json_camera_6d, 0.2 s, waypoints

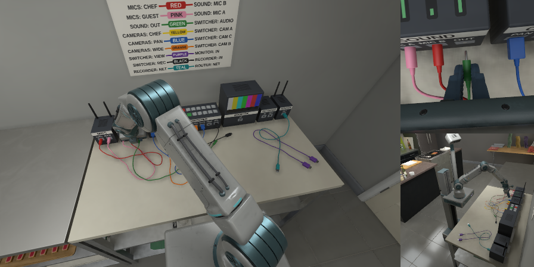R -316 29 898, -8 31 95, 98 -14 12, 11. Base. Camera 737, 0 -67 -74
{"arm": {"position": [-0.316, 0.029, 0.898], "rotation": [-0.174, -0.940, 0.292, 0.982, -0.143, 0.125], "gripper": 0.011}, "base": [0.000, 0.000, 0.000]}

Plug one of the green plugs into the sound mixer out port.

{"arm": {"position": [-0.317, 0.025, 0.901], "rotation": [-0.174, -0.940, 0.292, 0.982, -0.143, 0.124], "gripper": 0.000}, "base": [0.000, 0.000, 0.000]}
